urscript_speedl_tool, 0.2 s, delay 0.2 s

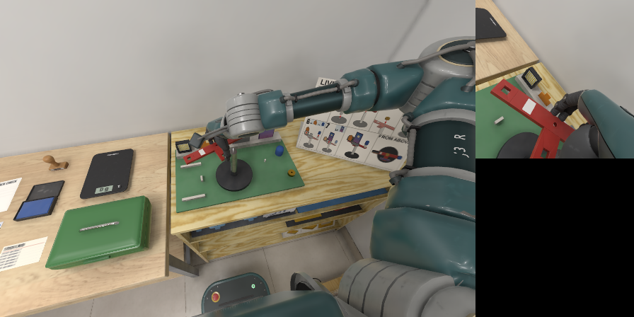R -56 423 354, 0 100 1, -55 -1 84, 69, tips 15 5 125, 24 89 126, 7 89 126, -10 43 56, -22 42 51. Base. Head -13 53. Camera 632, 0 80 60, 100 0 0

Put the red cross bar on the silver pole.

speedl(in_tool([-0.057, -0.018, 0.050, -0.03, -0.01, 0.35]), a=5)
rq_move(112)
set_thumb([0.000, 0.000, 0.000])
set_index([0.000, 0.000, 0.000])
set_middle([0.000, 0.000, 0.000])
set_ring([0.000, 0.000, 0.000])
set_little([0.000, 0.000, 0.000])
set_base([0.000, 0.000, 0.00])
set_head([0.00, 0.00])
